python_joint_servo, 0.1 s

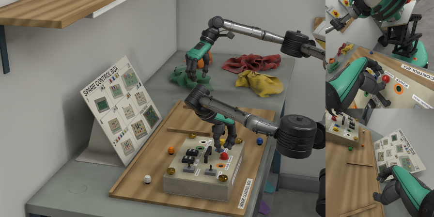R joints 109 39 -78 62 107 -76 -35, 662 -198 185, 0 -1 -100, 54 84 -1, 37, tips 15 21 124, 23 72 125, 6 73 125, -10 40 66, -21 39 60. L joints 112 62 -93 92 132 -94 -87, 466 250 116, -1 0 -100, 50 87 0, 22, tips 15 -28 124, 24 -65 125, 6 -65 125, -10 -40 66, -22 -39 59. Torso joints 170. Base. Camera 162 1782 898, 29 -88 -38, -95 -31 -2
right.servo_j([1.894, 0.688, -1.354, 1.075, 1.865, -1.325, -0.606])
right.gripper.move(0.037)
right.move_thumb(0.015, 0.021, 0.124)
right.move_index(0.023, 0.072, 0.125)
right.move_middle(0.006, 0.073, 0.125)
right.move_ring(-0.010, 0.040, 0.066)
right.move_little(-0.021, 0.039, 0.060)
left.servo_j([1.949, 1.089, -1.629, 1.597, 2.298, -1.648, -1.527])
left.gripper.move(0.022)
left.move_thumb(0.015, -0.028, 0.124)
left.move_index(0.024, -0.065, 0.125)
left.move_middle(0.006, -0.065, 0.125)
left.move_ring(-0.010, -0.040, 0.066)
left.move_little(-0.022, -0.039, 0.059)
torso.move(0.170)
base.move(0.000, 0.000, 0.000)

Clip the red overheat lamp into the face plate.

right.move_index(0.023, 0.073, 0.125)
right.move_little(-0.021, 0.039, 0.059)
left.servo_j([1.944, 1.088, -1.630, 1.596, 2.295, -1.644, -1.530])
left.gripper.move(0.016)
left.move_thumb(0.015, -0.030, 0.124)
left.move_index(0.024, -0.061, 0.125)
left.move_middle(0.006, -0.061, 0.125)
left.move_little(-0.021, -0.040, 0.059)
